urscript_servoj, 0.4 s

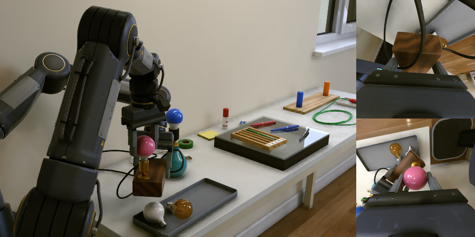R joints -42 41 -14 83 -8 67 128, 467 19 232, 0 2 -100, -100 7 0, 58. L joints 6 65 33 60 -23 85 -114, 527 51 125, -41 -32 -86, 62 -78 -1, 80. Torso joints 531. Camera -278 -789 696, 70 64 -33, 68 -73 2
servoj([-0.7343, 0.7133, -0.2475, 1.4416, -0.1355, 1.1719, 2.2341]) # right
rq_move(120) # right
servoj([0.1077, 1.1264, 0.5692, 1.0530, -0.3937, 1.4859, -1.9978]) # left
rq_move(70) # left
set_torso([0.531])

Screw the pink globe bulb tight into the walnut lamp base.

servoj([-0.7468, 0.7156, -0.2704, 1.4431, -0.1216, 1.1685, 2.3175]) # right
rq_move(95) # right
servoj([0.1106, 1.1220, 0.5718, 1.0590, -0.3945, 1.4822, -2.0042]) # left
rq_move(93) # left
